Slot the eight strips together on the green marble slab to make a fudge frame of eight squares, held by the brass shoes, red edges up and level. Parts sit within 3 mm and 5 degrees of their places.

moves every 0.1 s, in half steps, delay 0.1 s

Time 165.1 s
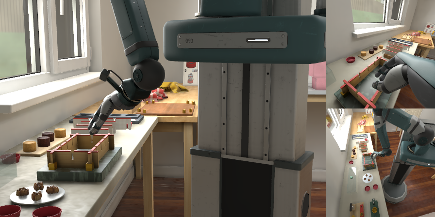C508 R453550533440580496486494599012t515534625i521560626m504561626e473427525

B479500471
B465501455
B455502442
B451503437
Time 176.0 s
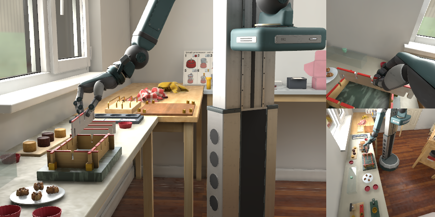C508 R443543560485582444402493517000t515540624i522553626m505554625e523431608

R501528467492500497500
R500542470
R500550480495500498500
R501542491
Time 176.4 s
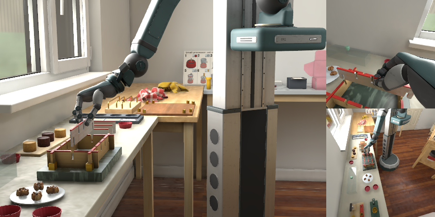C508 R443551554486580442402496517000t515540624i522553626m505554625e522437605

R499530498
R501518502500500500500
R501508502
hold
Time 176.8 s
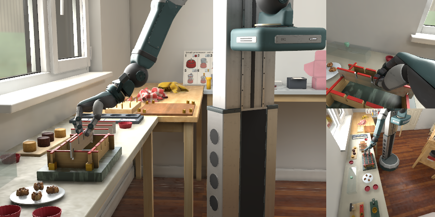C508 R443557553486579441402496518000t515540624i522553626m505554625e521444604

hold
hold
R500500500
R500502500499500503500
R500504500
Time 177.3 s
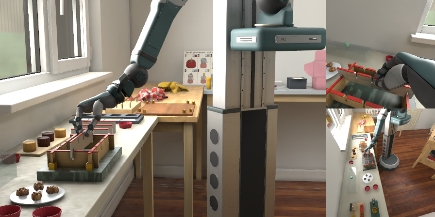C508 R443557554486579441402496518000t515540624i522553626m505554625e521444604

R500506500
R500508500
R500510500
R500510500
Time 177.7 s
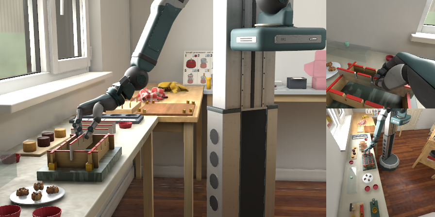C508 R443558553485579441402495518000t515540624i522553626m505554625e521446604

R500510500
R500508500
R503508501
R503510501
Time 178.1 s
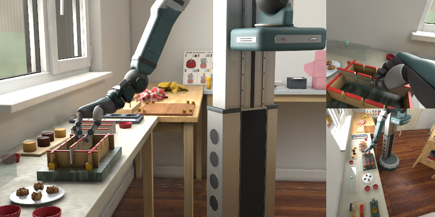C508 R443561553485579441402495518000t515540624i522553626m505554625e521448604

R500510500
R500510500
R500508500
R500506500
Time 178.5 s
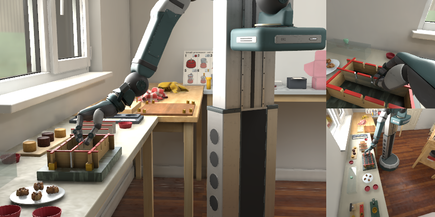C508 R443563554485579441402495518000t515540624i522553626m505554625e521450604

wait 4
Rt501508497i499494498m500498499
Rt499500500i500499500m500499500
R500498500t500498500i500502500m500502500
R500494500t500496500i500504500m500504500
R500476500t500495499i500507499m500507499
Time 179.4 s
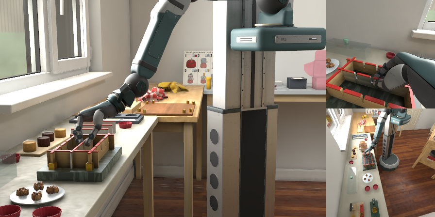C508 R443563554485579441402495518002t515538625i522554626m505555626e521451604

R495458504m500504500
R479444522503502501500i500503500
R462442542506506499500t500499500
R447460559506508499500
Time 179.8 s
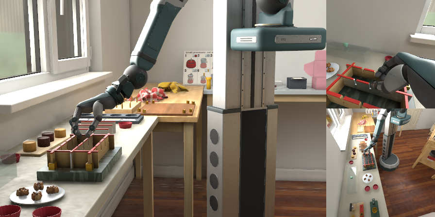C508 R441555556484579441402494519012t515533624i522561625m505561625e521444605

R437482572506510499500
R437496581508510499500
R438498585509510501500
R447498579507508501500
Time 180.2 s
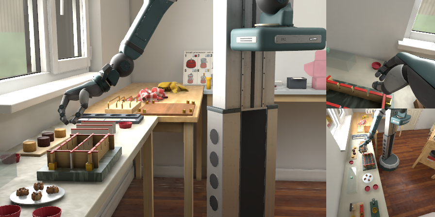C508 R428550571481583447403494525012t515533624i522560625m505560626e518442614

R457498566506508499500
R474500541
hold
hold
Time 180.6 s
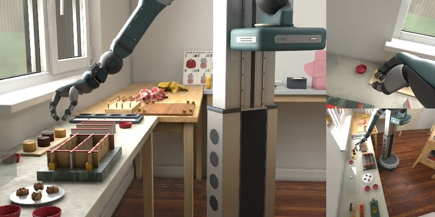C508 R418550584479585451405493530012t515533624i522560625m505560626e515444620

R501498502
hold
B495500500
B489500500
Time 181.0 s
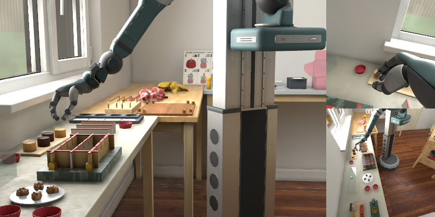C508 R418550585478585452405493530012t515533624i522560625m505560626e515444620

B488500499
B495500497
B503500494
B511500490
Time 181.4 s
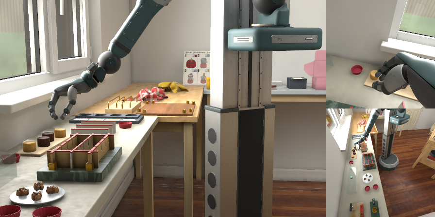C508 R416550589478585451405493530012t515533624i522560625m505560626e513444624

B517500486
B522500481
B527500476
R500500500 B533499469
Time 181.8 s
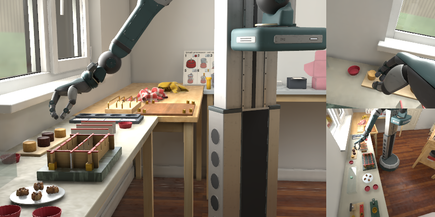C508 R416550591476585453406493535012t515533624i522560625m505560626e514444621

B538499463
B543499459
R500500500 B547498454
B551498448
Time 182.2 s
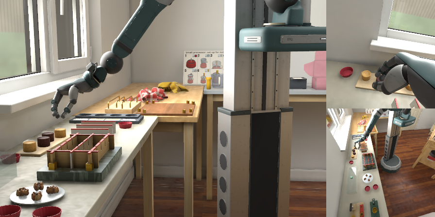C508 R416550595471585456411493545012t515533624i522560625m505560626e517444615

B555497445
R500500500 B560497441
B563497438
B565496435
